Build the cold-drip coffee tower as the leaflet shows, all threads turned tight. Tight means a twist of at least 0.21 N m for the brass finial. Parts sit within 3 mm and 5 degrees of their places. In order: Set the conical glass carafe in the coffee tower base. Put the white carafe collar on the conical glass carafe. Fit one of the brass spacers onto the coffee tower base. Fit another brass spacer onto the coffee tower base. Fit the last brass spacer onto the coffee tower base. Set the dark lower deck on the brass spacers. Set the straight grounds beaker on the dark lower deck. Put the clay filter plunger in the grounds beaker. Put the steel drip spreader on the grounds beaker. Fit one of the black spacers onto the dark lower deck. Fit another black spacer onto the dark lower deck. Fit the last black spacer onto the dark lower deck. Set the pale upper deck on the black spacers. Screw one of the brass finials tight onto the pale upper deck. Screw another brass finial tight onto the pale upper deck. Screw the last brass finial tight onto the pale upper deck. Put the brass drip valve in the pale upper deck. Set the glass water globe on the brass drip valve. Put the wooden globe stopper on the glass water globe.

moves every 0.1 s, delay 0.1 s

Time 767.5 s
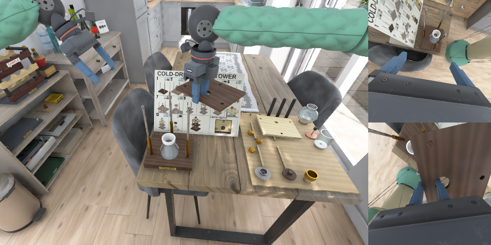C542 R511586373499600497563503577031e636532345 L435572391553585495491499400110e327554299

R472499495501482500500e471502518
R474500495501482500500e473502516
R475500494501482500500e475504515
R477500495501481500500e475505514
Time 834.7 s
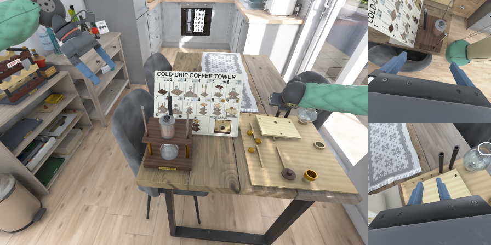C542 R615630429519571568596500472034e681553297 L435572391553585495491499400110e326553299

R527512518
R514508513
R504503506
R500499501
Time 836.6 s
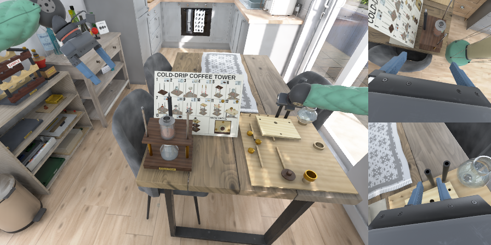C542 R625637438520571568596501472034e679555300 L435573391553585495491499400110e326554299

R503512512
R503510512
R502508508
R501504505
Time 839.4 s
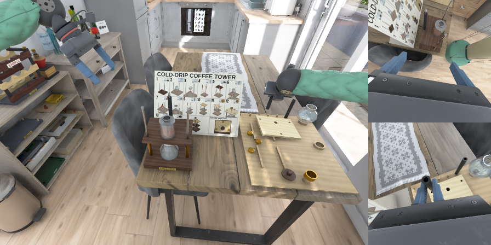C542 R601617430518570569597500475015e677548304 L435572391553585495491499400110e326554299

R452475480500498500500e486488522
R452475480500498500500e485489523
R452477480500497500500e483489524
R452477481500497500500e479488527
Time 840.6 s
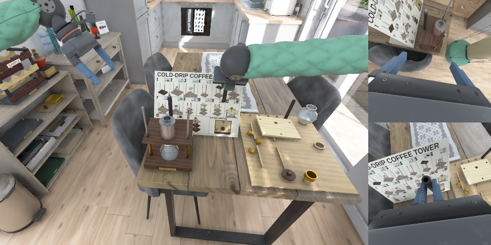C542 R539590406510570570599500486015e653531332 L435573391553585495491499400110e327554299

R450481480500497500500e460486529
R451482480500497500500e460487527
R450482480500497501500e457487526
R452484480500498501500e458487524
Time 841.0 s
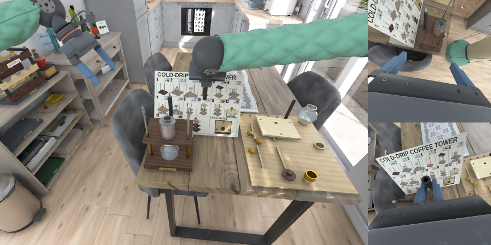C542 R517582398508570571599500489015e637524343 L435573391553585495491499400110e327554299

R452484478500498500500e454488524
R452485478500497500500e452490522
R452486478500497500500e452491520
R452487478500497500500e451491518
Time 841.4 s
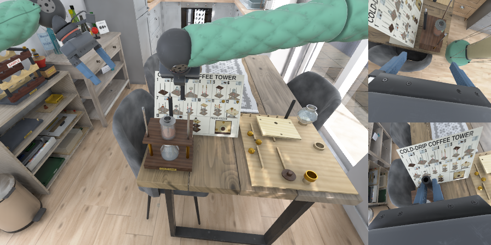C542 R496576389505570571600500493015e618517353 L435573391553585495491499400110e327554299

R452486478500497500500e450492516
R454488478500497501500e452493513
R456490478500497501500e453494511
R467495484
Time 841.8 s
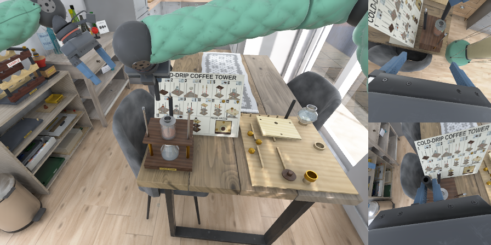C542 R475571380502571571600500497015e597512359 L435573391553585495491499400110e327554299

R480501490
R492504495
R500504498
R502503499
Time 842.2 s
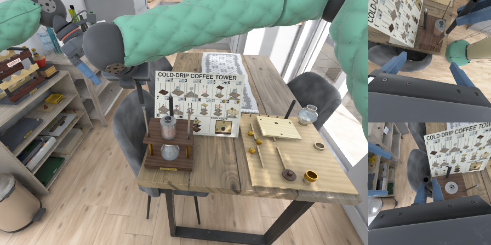C542 R465571376501571571600500499015e586511361 L436573391553585495491499400110e328554300

R501502499
hold
hold
hold
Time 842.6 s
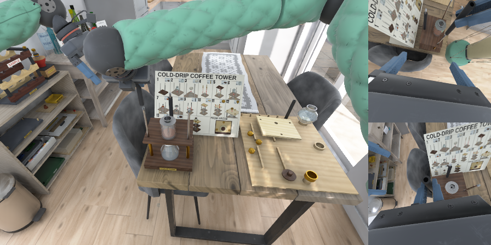C542 R465573376501571571600500499015e586512362 L435573391553585495491500400110e328554299

R502499499
hold
hold
hold
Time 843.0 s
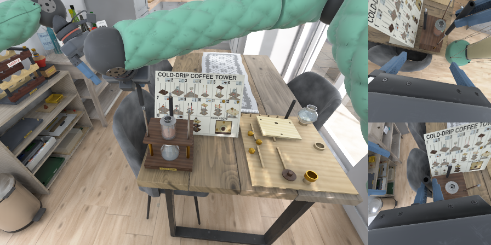C542 R465573376501571571600500499015e586512362 L436573391553585495491499400110e328554299

hold
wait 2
R503499498
R504499498
hold
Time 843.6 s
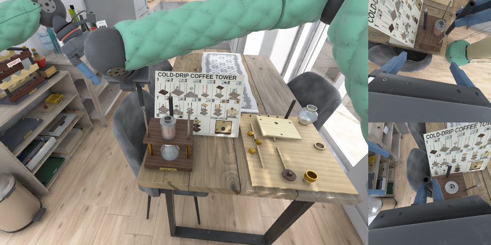C542 R465573376501571571600500499015e586512362 L436573391553585495491500400110e328554299

hold
hold
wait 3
R502501499
R502503499
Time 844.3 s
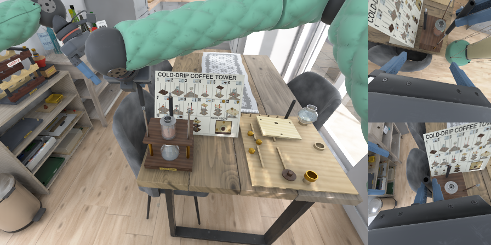C542 R465573376501571571600500499015e586512362 L435573391553585495491499400110e328554299

R501504499
R501503499
R501503499
R501503498
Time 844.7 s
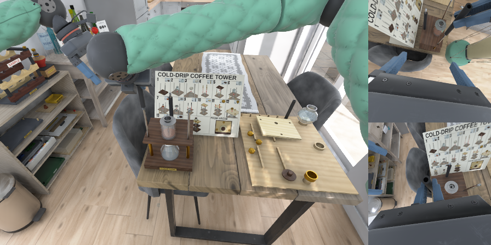C542 R465575376501571571600500499015e586513362 L435573391553585495491499400110e328554299

R501502498
hold
hold
hold
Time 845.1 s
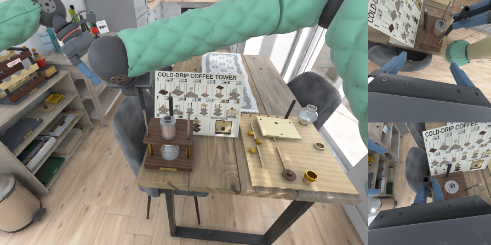C542 R465577376501571571600500499015e586514362 L435573391553585495491499400110e328554299

R501505499
R501513499e497510504
R501525499e496516506
R501534499e494523508
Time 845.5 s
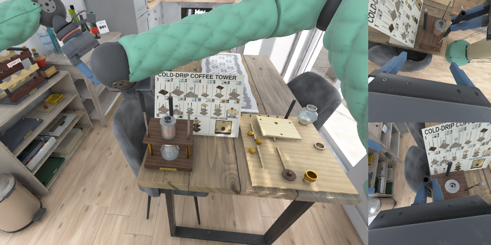C542 R465581376501570571600500499015e586516363 L435573391553585495491500400110e328554299

R501541499e493527509
R501542499e491527508
R501541499e494528508
R502537499e495529507
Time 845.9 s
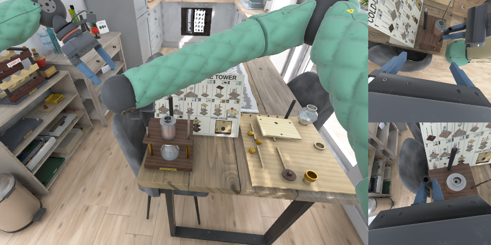C542 R465599376501570571600500499015e583525366 L435573391553585495491499400110e328554299

R502529499e494522505
R501518498
R501509498
R501503499500500500515
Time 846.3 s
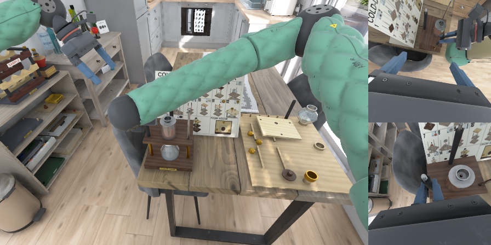C542 R466610375501571571600500499015e581533368 L436573391553585495491500400110e328554299

R501500499
hold
hold
hold
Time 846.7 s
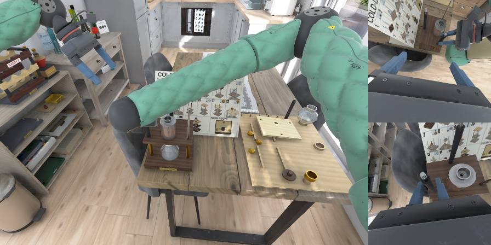C542 R466611376501571571600500499030e581534368 L436573391553585495491499400110e328554299

hold
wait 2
R501493493
R501486487
R502477479
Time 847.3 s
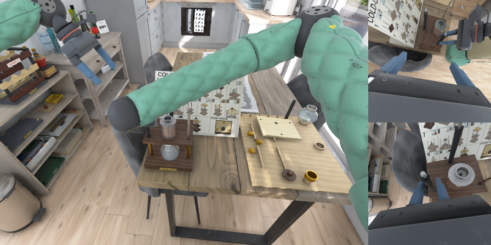C542 R466609374501571571600500499030e581533368 L436573391553585495491499400110e328554299

R506470475500500500504e502484497
R516465479e514481494
R527466489500501500500e527482491
R538471503500502500500e541486488
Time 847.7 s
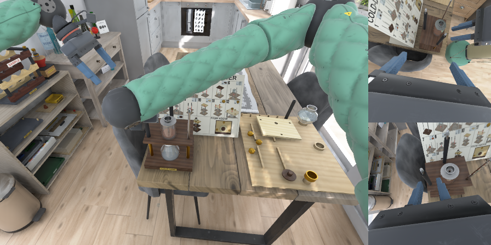C542 R470597366501570571600500499034e583526366 L436573391553585495491500400110e328554299

R545477514500503500500e550492485
R549482520499503500500e555496482
R548486522500503500500e553500481
R549490522e554504479
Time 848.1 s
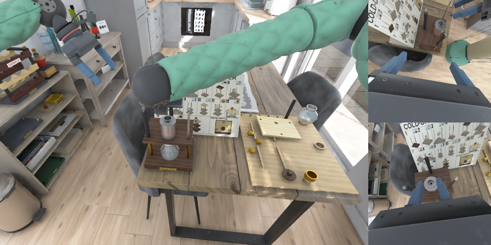C542 R491587373504571571600500494034e610520357 L435573391553585495491500400110e327554299

R549496520500502499500e552510479
R551499519e551511476
R551503518500502500500e549512474
R552505519e548516472
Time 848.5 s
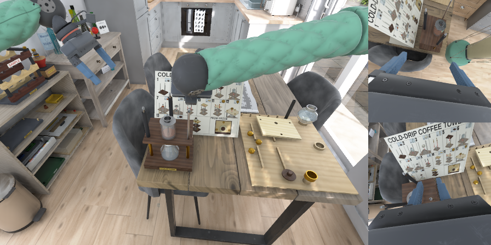C542 R510587381506571570600499492034e627522349 L435573391553585495491500400110e327554299

R551508518500502500500e545517472
R550510517500502500500e543516471
R549511516e540517470
R550512516501502500500e539519469
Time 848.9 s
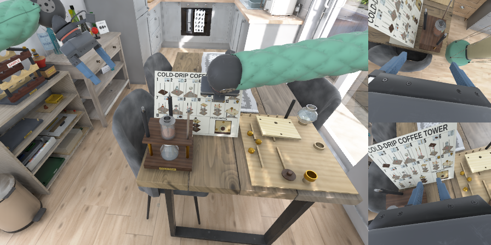C542 R531591389507571570599500490034e647528336 L435573391553585495491500400110e327554299

R551514515e534521469
R550515516500502500500e533520469
R548515516e527517471
R549516517500501500500e524516471
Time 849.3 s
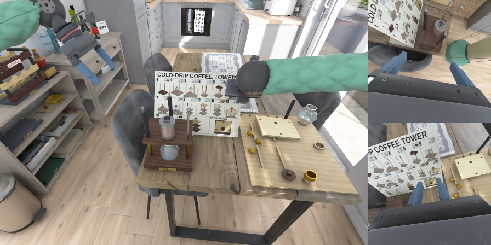C542 R552598397509571570599500487034e664536321 L435573391553585495491500400110e326554299

R549515517500501500500e523516471
R548516517500501500500e519515474
R547516517501501500500e515513477
R547517518501501500500e513513479
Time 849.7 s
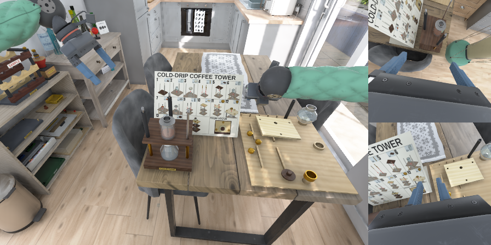C542 R573605405510571570599500486034e675542307 L435573391553585495491500400110e326554299

R546517517500501500500e510512482
R546517518500501500500e509510484
R546516518e508509485
R547518518500501500500e505508490
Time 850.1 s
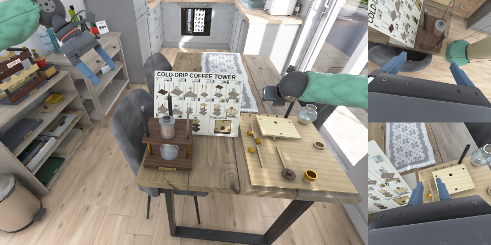C542 R596614414510571570599500485034e683548293 L435572391553585495491500400110e326554300

R546518518e504508492
R545517518501501500500e503505494
R545519518501501499500
R544517518500501499500
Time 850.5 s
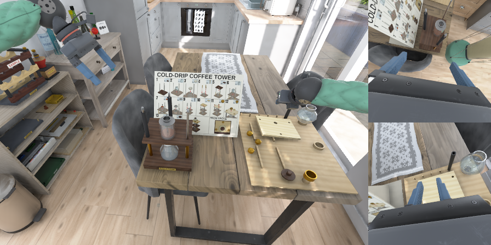C542 R614622422511571570599500484034e685551288 L435573391553585495491499400110e326554300

R544518518500502500500
R543519520
R538519520e494501513
R525516517
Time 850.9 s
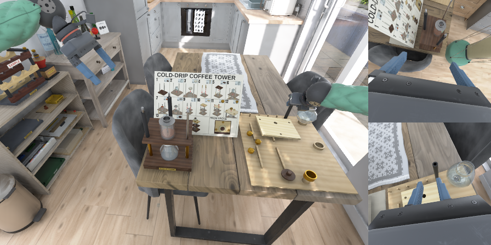C542 R634632432513571570598500482034e685553287 L435572391553585495491499400110e326554300

R513510512
R504505505
hold
hold
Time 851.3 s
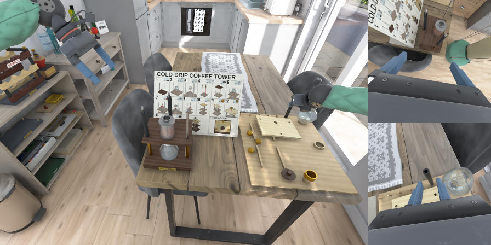C542 R638636435513571570598500482034e684553289 L434572391553585495491499400110e326554299

hold
hold
hold
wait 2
R497497499
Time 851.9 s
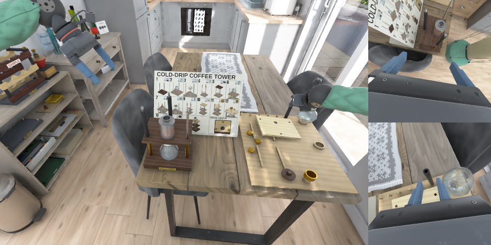C542 R638636435513571570598500482034e684553289 L435572391553585495491499400110e326554299

hold
hold
hold
R499500501
R499502504
